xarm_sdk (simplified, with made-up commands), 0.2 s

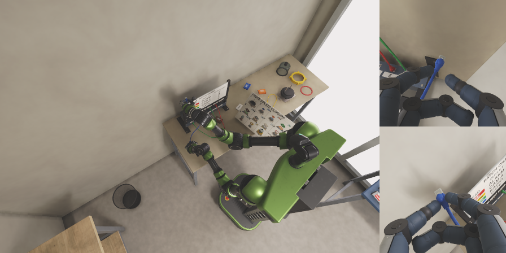R 748 83 1408, 73 -42 -54, -66 -64 -39, 0, tips 0 -11 146, 12 12 147, -12 -22 98. L 657 163 958, 63 -30 -72, 23 95 -19, 0, tips 0 12 145, 12 -21 147, -12 22 97. Base. Camera 141 541 2552, 36 -27 -89, -68 -73 -5
right.set_servo_cartesian([748.3, 83.1, 1407.7, -143.9, -48.5, -74.2])
right.set_gripper_position(0)
right.move_thumb(0.0, -11.2, 146.2)
right.move_index(11.5, 11.6, 147.3)
right.move_middle(-11.5, -21.7, 97.6)
left.set_servo_cartesian([657.2, 162.7, 957.7, -165.0, 42.2, 176.6])
left.set_gripper_position(0)
left.move_thumb(0.0, 11.9, 145.2)
left.move_index(11.5, -20.9, 146.5)
left.move_middle(-11.5, 21.6, 97.3)
base.move(0.0, 0.0, 0.0)

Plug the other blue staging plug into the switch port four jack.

right.set_servo_cartesian([748.7, 83.2, 1407.6, -143.8, -48.6, -74.2])
right.move_thumb(0.0, -0.8, 141.9)
right.move_index(11.5, -4.7, 140.2)
right.move_middle(-11.5, -22.0, 96.8)
left.set_servo_cartesian([657.4, 160.8, 954.5, -164.7, 41.0, 177.4])
left.move_thumb(0.0, 12.0, 145.1)
left.move_index(11.5, -20.7, 146.5)
left.move_middle(-11.5, 21.6, 97.0)
base.move(0.1, 0.0, 0.0)
